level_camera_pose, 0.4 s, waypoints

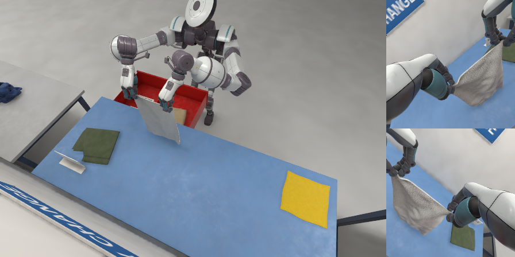R -339 766 722, 0 100 0, -22 0 -97, 0, tips 22 51 152, 31 69 154, 7 69 153. L -138 768 639, 0 100 0, 55 0 84, 0, tips 22 -51 151, 29 -70 154, 6 -68 152. Base. Camera 2011, -1 84 54, 100 2 0
R415692430500600500478500403000t500500500i500500500m500500500 L466692410500600500555500584000t500500500i500500500m500500500 B500500500

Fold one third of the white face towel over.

R416679432500600500478500403000t502522491i498483493m500494497 L466679411500600500555500584000t502482492i500514494m500504498
